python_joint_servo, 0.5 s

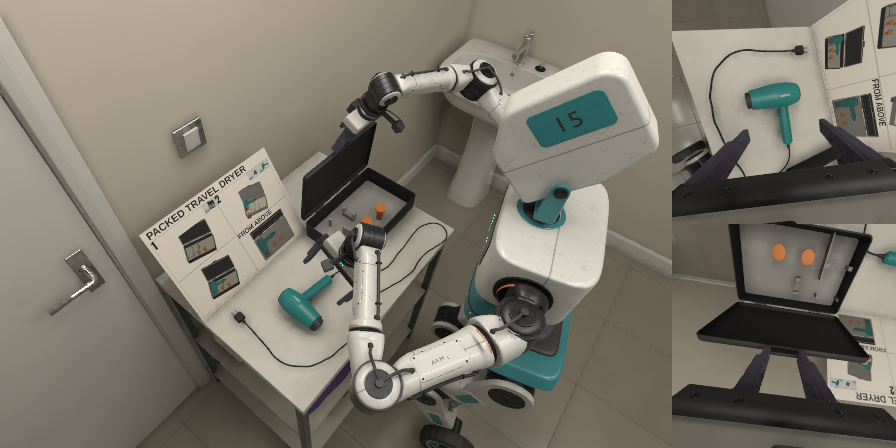R joints 118 24 -96 79 89 -90 68, 601 -139 282, 44 -11 -89, 24 97 0, 50. L joints 88 52 -78 120 73 -91 -43, 485 209 130, 39 0 -92, 87 -33 37, 128. Torso joints 314. Base. Camera 220 748 1106, 26 -57 -78, -90 -43 2
right.servo_j([2.054, 0.411, -1.674, 1.383, 1.547, -1.571, 1.188])
right.gripper.move(0.050)
left.servo_j([1.544, 0.915, -1.369, 2.098, 1.272, -1.580, -0.750])
left.gripper.move(0.128)
torso.move(0.314)
base.move(0.000, 0.000, 0.000)

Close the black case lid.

right.servo_j([2.102, 0.507, -1.681, 1.910, 1.504, -1.590, 1.610])
right.gripper.move(0.046)
left.servo_j([1.546, 0.913, -1.369, 2.098, 1.271, -1.582, -0.747])
